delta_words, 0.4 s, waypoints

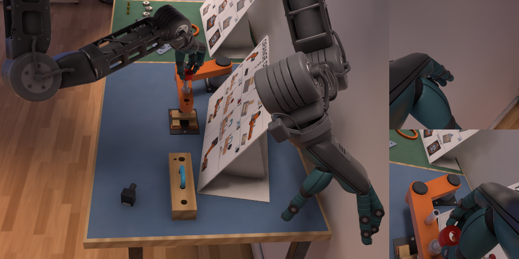R 26 682 1045, 0 100 0, 58 0 81, 28, tips 15 23 124, 24 66 126, 6 67 125, -10 43 56. L 234 513 394, -7 96 -27, -96 1 29, 96, tips 15 12 123, 21 -106 124, 4 -106 125, -13 -107 122. Camera 1628, 4 65 76, 100 -7 0

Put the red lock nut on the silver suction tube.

R left 2 down 4 near 1 ccw 1 close 15t502516496i499492498m500493498r500500500 L right 0
